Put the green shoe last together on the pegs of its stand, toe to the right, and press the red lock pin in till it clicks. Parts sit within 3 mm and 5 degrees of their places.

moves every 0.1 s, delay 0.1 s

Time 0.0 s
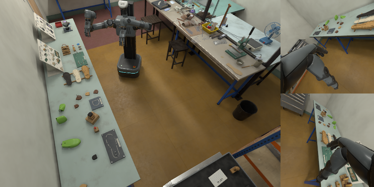C554 R345767681501600500484500401096t517487622i529606624m506607625r482607621e324793751 L447768636500600500516500599096t517513622i529394623m506393625r482393621e525756694

hold
B502500501
B508500504
B515500509
B523500514
B531501518
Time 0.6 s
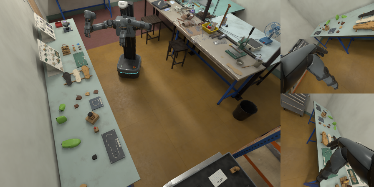C554 R346767675501600499486499401096t517487622i529606624m506607625r482607621e324793746 L448768632500600500514500599096t517513622i529394623m506393625r482393621e526756692

B537501521
R501500498 L501501498 B543501523
B550501526
B555501530
L501501498 B559502533
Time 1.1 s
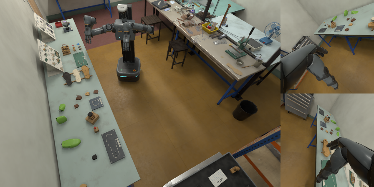C554 R354767643501600499495499400096t517487622i529606624m506607625r482607621e325793714 L460768608500600500505500600096t517513622i529394623m506393625r482393621e531756677

B563502535
B567502536
B569502536
R500501499 B570503538
B570503539
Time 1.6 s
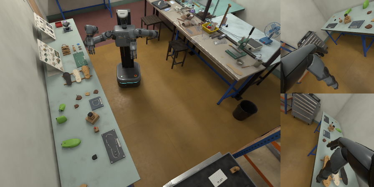C554 R372767594501600500509500400096t517487622i529606624m506607625r482607621e333793663 L481768575500600500491500600096t517513622i529394623m506393625r482393621e542756654

B569503537
B569502535
B567502535
B564502535
B560502534
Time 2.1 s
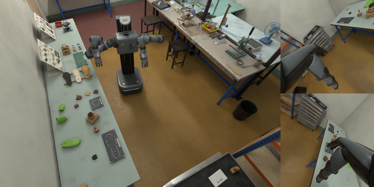C554 R398768547501600500523500403096t517487622i529606624m506607625r482607621e349793609 L509768544500600500477500597096t517513622i529394623m506393625r482393621e557756630

B555502530
B550502527
L499499502 B545501523
B539501519
B532501516
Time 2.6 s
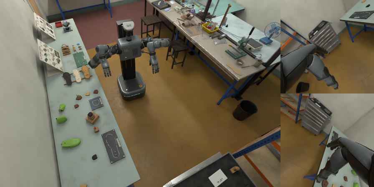C554 R421767514501600500533500406096t517487622i529606623m506607625r482607621e368793569 L532768523500600500467500594096t517513622i529394623m506393625r482393621e572756614

R499499502 L499499501 B524501513
B516501508
L498498502 B509500504
R498499502 B504500501
B506500497
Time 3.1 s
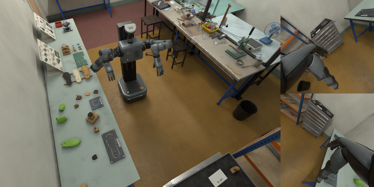C554 R430767504501600500537500407096t517487622i529606623m506607625r482607621e376793554 L540768516500600500463500593096t517513622i529394623m506393625r482393621e578756607

B513500493
B521500488
B529500483
B536500478
R499500499 B542499474
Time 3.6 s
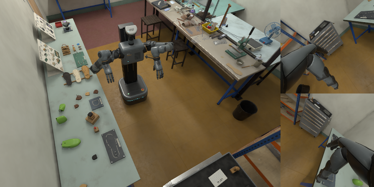C554 R428767495501600500533500406096t517487622i529606623m506607625r482607621e376793548 L539768504500600500467500594096t517513622i529394623m506393625r482393621e580756596

R499500500 B547499470
L499501499 B553499468
B558498467
B562498463
B565497462
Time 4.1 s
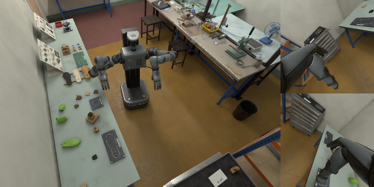C554 R420767474501600500522500403096t517487622i529606623m506607625r482607621e375793533 L531768470500600500478500597096t517513622i529394623m506393625r482393621e582756558

L499499500 B568497461
B570497461
B571497462
B570497461
B569497462
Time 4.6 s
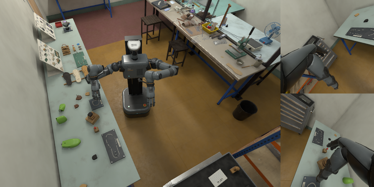C554 R407767446501600500507500400096t517487622i529606623m506607625r482607621e370793512 L516768425500600500492500600096t517513622i529394623m506393625r482393621e579756506

B568497463
B566497465
B562498467
B558498470
B554498471
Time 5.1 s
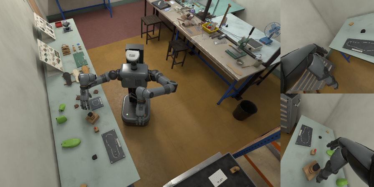C554 R390767422501600500493500400096t517487622i529606623m506607625r482607621e363793492 L495768386500600500506500600096t517513622i529394623m506393625r482393621e569756456

B548498474
B542499478
B536499482
R502499501 L502499502 B529499485
B522499488
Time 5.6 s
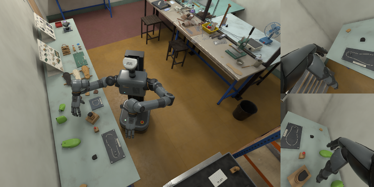C554 R377767407501600500484500401096t517487622i529606623m506607625r482607621e356793479 L478768362500600500516500599096t517513622i529394623m506393625r482393621e558756423

B514499493
B506499497
hold
hold
hold
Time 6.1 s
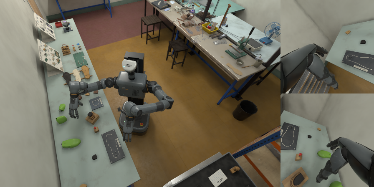C554 R375767404501600500483500402096t517487622i529606623m506607625r482607621e355793475 L475768357500600500517500598096t517513622i529394623m506393625r482393621e555756415

hold
hold
hold
hold
hold
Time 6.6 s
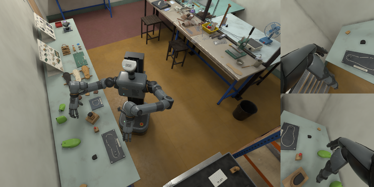C554 R374767405501600500482500402096t517487622i529606623m506607625r482607621e355793475 L475768358500600500517500598096t517513622i529394623m506393625r482393621e555756415

hold
R500499500 L500499500 B500500500
R500496500e500496500 L500496500e500496500
R500491500e500491500 L500491500e500491500
R500485501e500485500 L500485501e500485500
R500480501e500481500 L500480501e500481500
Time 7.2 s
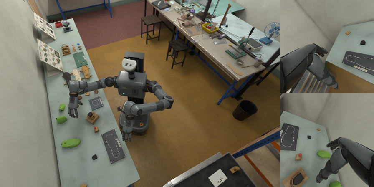C554 R374764405501600500482500402096t517487622i529606623m506607625r482607621e355791475 L475765357500600500518500598096t517513622i529394623m506393625r482393621e554754415

R500476500e500477499 L500476500e499478500
R500474500e500475498 L500474500e498477500
R500477500e500477499 L500477500e499478500
R501479500e500479500 L500479500e500479500
R501480500e500480500 L501480500e501480500
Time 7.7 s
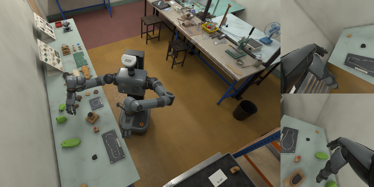C554 R374752405501600500482500402096t517487622i529606623m506607625r482607621e355779475 L475752357500600500518500598096t517513622i529394623m506393625r482393621e554742415

R500479500e500480500 L501479500e501479500
R500477500e500478500 L500477500e500478500
R500477500e500477501 L500477501e500478500
R500479501e500479501 L500479501e500479500
R500480501e500480500 L500480500e500479500
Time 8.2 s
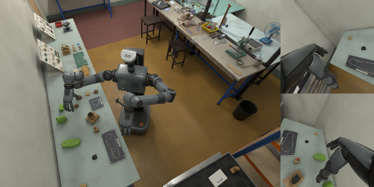C554 R374739405501600500482500402096t517487622i529606623m506607625r482607621e355767475 L475740358500600500518500598096t517513622i529394623m506393625r482393621e554730415

R500479500e500479500 L500479500e500479500
R500480500e500480500 L500480500e500479500
R500479500e500479500 L500479500e500479500
R500479500e500479500 L500479500e500479500
R500479500e500479500 L500479500e500479500
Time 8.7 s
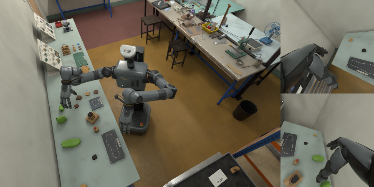C554 R374728405501600500482500402096t517487622i529606623m506607625r482607621e355755475 L475729357500600500518500598096t517513622i529394623m506393625r482393621e554718415

R500482500e500481501 L500482500e501480500
R500486500e500485502 L500486500e502482500
R500491500e500491501 L500492500e502489500
hold
L501499500
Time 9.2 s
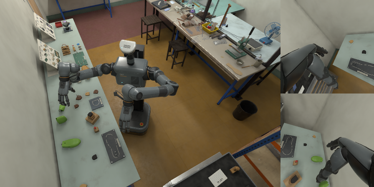C554 R374720405501600499482500402096t517487622i529606623m506607625r482607621e355746475 L475721358500600500518500598096t517513622i529394623m506393625r482393621e555709415

hold
hold
hold
R494507502500498500500t500503501i500497501m500496500r500496500e497503511 L503505502500501500500
R486517503500496500500t500509502i499491501m500491500r501491500e494505524 L508512504499502500500
R479526504500495500500t500511501i499489501m500488500r501488500e493511535 L513519506498504500500
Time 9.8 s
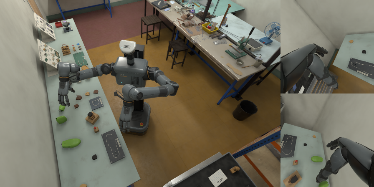C554 R373722405501600500484500401096t517488622i529605624m506606625r482606621e354747477 L475722358500600500518500598096t517513622i529394623m506393625r482393621e556709415

R473533506500493500500t500511501i499488500m500488500r501489500e495513538 L516524508498505501500
R470538506500491500500t500511500i499490500m500489500r501490500e497515539 L519529508498506501500
R468540506500491500500t500509501i500495501m500497500e501523528 L520530508498506500500
R467541506500491500500t500501500i500499500m500499500r500499500e504528518 L520530508498506500500
R467542505500491500500t500501500i500499500m500499500r500499500e506529513 L520530508498506501500
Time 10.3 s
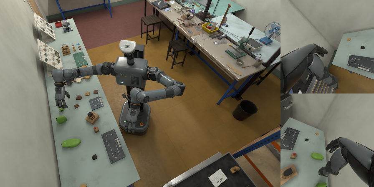C554 R359740407501600500498500400068t517505624i527588625m506590625r484589621e352755495 L484736362499600496527505596096t517513622i529394623m506393625r482393621e571716420

R467542505501491501500t500514499i499491499m500494499r500499500 L520531509499506501500
R467541506501491501500t500499500i500500499m500498500 L521531509499506501500
R468541506500492501500t500504500i500498500m500497500 L521530509498506501500
R468541506500492500500t500494499i500504500m500501500 L520530508498506501500
R467541506500491500500t500497499m500501500 L520530508498506501500
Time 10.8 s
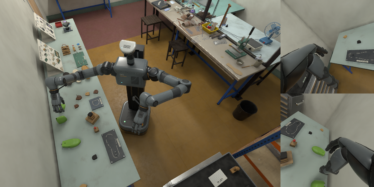C554 R340763410501600500515500401061t517509624i527586624m506587624r484588621e356769502 L496753366497600492538509592096t517513622i529394623m506393625r482393621e586723431

R467542506500490501500 L520531509498506501500
R467541506501491501500 L520531509499506501500
R468541506501491501500 L521531508499506501500
R468541506500491501500 L521531508498506501500
R468540506500491501500 L520530508498506501500
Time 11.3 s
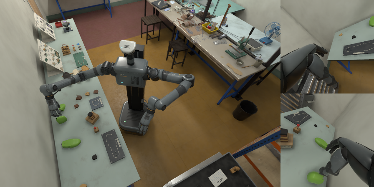C554 R322786413501600500532500405065t517506623i527587625m506588624r484588621e357773502 L506770371494599489549513586096t517513622i529394623m506393625r482393621e596724446

R469538505500492501500 L519528508499505501500
R473534504500493501500 L517525507499505501500
R480525503500494501500 L513520505499504501500
R487516502500496501500 L509513503499502501500
R493507502 L505506502
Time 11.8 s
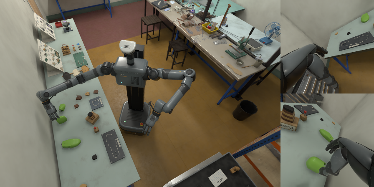C554 R306805416501600500546500411065t517506623i527587625m506588624r484588621e357772493 L516784374491599486557517581096t517513622i529394623m506393625r482393621e599722457

R498501501
hold
hold
R504508500500499500500
R508518500
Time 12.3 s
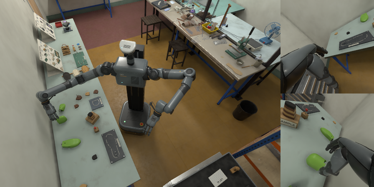C554 R305807416500600500547500412065t517506623i527587625m506588624r484588621e357771492 L517786375490598486557518580096t517513622i529394623m506393625r482393621e599721458

R510530500
R509538500
R506538500
R502533501
R501523500
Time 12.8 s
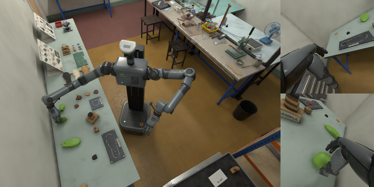C554 R309824416500600500548500412065t517506623i527587625m506588624r484588621e360778494 L517786375490598486557518580096t517513622i529394623m506393625r482393621e599721458

R500514500
R500507500
hold
hold
hold
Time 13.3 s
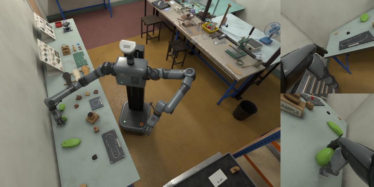C554 R309831416500600500548500412065t517506623i527587625m506588624r484588621e362780492 L517786375490598486557518580096t517513622i529394623m506393625r482393621e599721458

Rt500506500i499495500m500495500r500495500
hold
Rt500506500i499495500m500495500r500495500
Rt500505500i500495500m500495500r500495500
Rt500504500i500495500m500495500r500495500
Rt500504500i500495500m500495500r500495500
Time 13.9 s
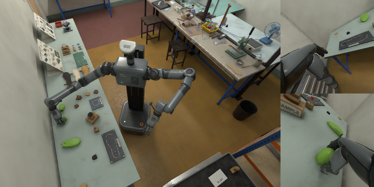C554 R309831416500600500548500412051t517513623i527581625m506581624r484581621e362780492 L517786375490598486557518580096t517513622i529394623m506393625r482393621e599721458

Rt500501500i500499500m500501500r500495500
Rt501514498i500493499m500497499
Rt502529494i499486497m500493498r500496499
Rt503538490i498480496m500489498r500495499
Rm500490498r500494499
Rt503538489i498478496m500488498
